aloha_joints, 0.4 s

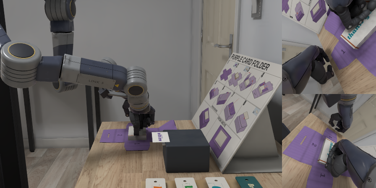R joints -1 58 -75 41 97 -65 -82, 491 84 9, 0 1 -100, -34 94 1, 0, tips 18 40 103, 20 54 104, 7 44 72, -10 41 65, -21 39 59. L joints -70 -2 53 102 -34 -86 30, 403 236 15, -20 32 -92, -92 -39 6, 3, tips 18 -34 106, 18 -60 108, 6 -43 74, -10 -40 66, -21 -39 60. Torso joints 582. Base. Camera 936 -733 363, -46 86 -22, 89 46 -2
[-1.216, -0.038, 0.916, 1.787, -0.601, -1.495, 0.526, 0.03, 0.018, -0.034, 0.106, 0.018, -0.060, 0.108, 0.006, -0.043, 0.074, -0.010, -0.040, 0.066, -0.021, -0.039, 0.060, -0.013, 1.019, -1.301, 0.710, 1.685, -1.141, -1.432, 0.00, 0.018, 0.040, 0.103, 0.020, 0.054, 0.104, 0.007, 0.044, 0.072, -0.010, 0.041, 0.065, -0.021, 0.039, 0.059, 0.582, 0.000, 0.000, 0.000]

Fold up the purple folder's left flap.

[-1.214, -0.034, 0.913, 1.759, -0.603, -1.483, 0.535, 0.03, 0.018, -0.034, 0.106, 0.018, -0.060, 0.108, 0.006, -0.043, 0.073, -0.010, -0.040, 0.066, -0.021, -0.039, 0.060, -0.017, 1.011, -1.304, 0.695, 1.681, -1.135, -1.443, 0.00, 0.018, 0.037, 0.106, 0.019, 0.058, 0.107, 0.007, 0.044, 0.072, -0.010, 0.041, 0.065, -0.021, 0.040, 0.059, 0.581, 0.000, 0.000, 0.000]
